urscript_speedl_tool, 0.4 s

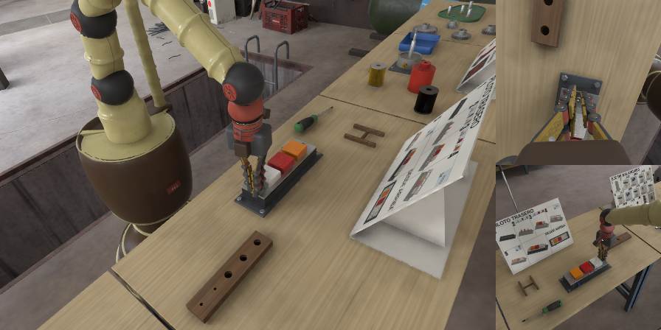R -32 563 579, 0 100 0, -91 0 42, 8. Base. Camera 628, -5 65 76, 100 8 0

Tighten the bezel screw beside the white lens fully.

speedl(in_tool([0.000, 0.004, -0.001, 0.00, 0.01, 0.54]), a=5)
rq_move(255)
set_base([0.000, 0.000, 0.000])
